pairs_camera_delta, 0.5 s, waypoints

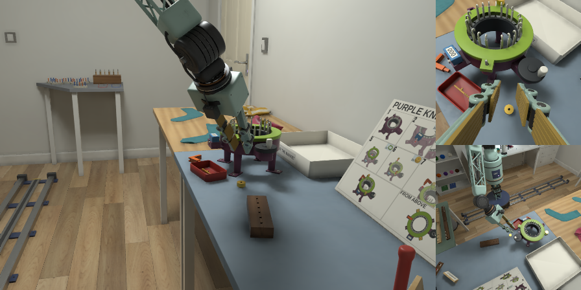R 63 -5 1058, 30 62 73, 85 17 -50, 33. Camera 1177, 2 -96 -28

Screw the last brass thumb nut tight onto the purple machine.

position x=+3 y=+94 z=+12 rotation rx=-0.4 ry=-0.6 rz=-0.3
